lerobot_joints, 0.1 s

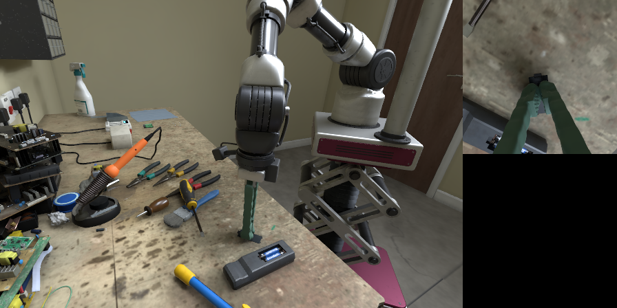R joints -40 60 38 93 129 -45 -78, 279 509 778, 0 0 -100, 0 -100 0, 0. Torso joints 173. Camera 210 888 1127, 26 -87 -41, -95 -31 5
{"j1.pos": -40.1, "j2.pos": 60.1, "j3.pos": 38.3, "j4.pos": 93.3, "j5.pos": 129.3, "j6.pos": -45.3, "j7.pos": -78.0, "grip.pos": 0, "t1.pos": 172.7}

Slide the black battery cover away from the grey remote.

{"j1.pos": -38.6, "j2.pos": 60.3, "j3.pos": 40.6, "j4.pos": 96.8, "j5.pos": 126.1, "j6.pos": -45.7, "j7.pos": -86.6, "grip.pos": 0, "t1.pos": 172.5}
